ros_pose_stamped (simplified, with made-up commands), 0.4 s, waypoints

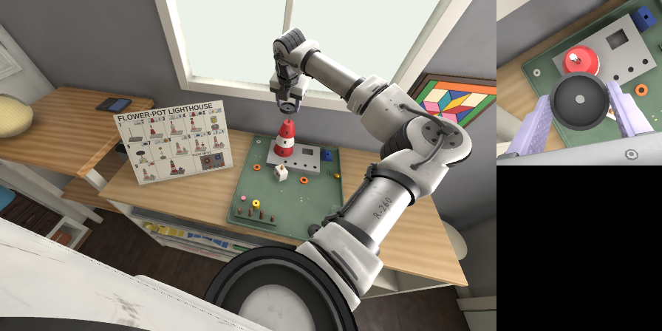R 847 78 309, 34 -8 -94, -21 -98 1, 57. Base. Camera 242 24 697, 60 20 -78, 32 -95 0
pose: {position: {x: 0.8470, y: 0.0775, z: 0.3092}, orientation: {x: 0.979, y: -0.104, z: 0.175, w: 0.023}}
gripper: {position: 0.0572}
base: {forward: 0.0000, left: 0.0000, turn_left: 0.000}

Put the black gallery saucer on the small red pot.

pose: {position: {x: 0.8571, y: 0.0724, z: 0.3142}, orientation: {x: 0.981, y: -0.086, z: 0.175, w: 0.020}}
gripper: {position: 0.0473}
base: {forward: -0.0001, left: -0.0003, turn_left: 0.000}
